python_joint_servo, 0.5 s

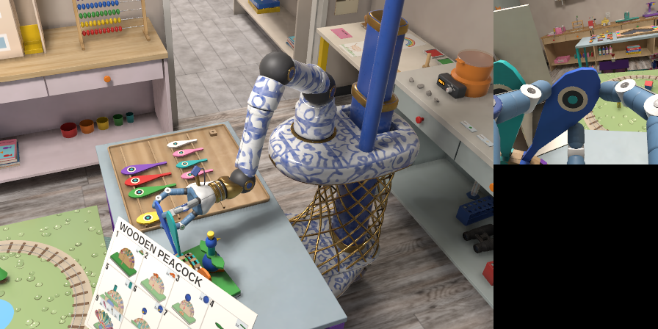R joints -36 50 0 107 25 -67 122, 663 313 160, 97 22 -3, 15 -74 -65, 50, tips 0 -35 146, 28 17 146, -27 16 146. Torso joints 481. Base. Camera 835 1339 1140, -29 -73 -62, -94 35 2
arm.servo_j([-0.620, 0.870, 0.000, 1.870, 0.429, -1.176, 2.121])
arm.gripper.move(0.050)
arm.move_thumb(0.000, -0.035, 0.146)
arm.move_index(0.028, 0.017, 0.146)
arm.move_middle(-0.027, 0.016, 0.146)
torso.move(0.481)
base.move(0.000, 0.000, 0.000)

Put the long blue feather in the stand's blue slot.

arm.servo_j([-0.637, 0.912, 0.012, 1.837, 0.453, -1.194, 2.109])
arm.gripper.move(0.035)
arm.move_thumb(0.000, -0.028, 0.145)
arm.move_index(0.024, 0.009, 0.144)
arm.move_middle(-0.025, 0.014, 0.145)
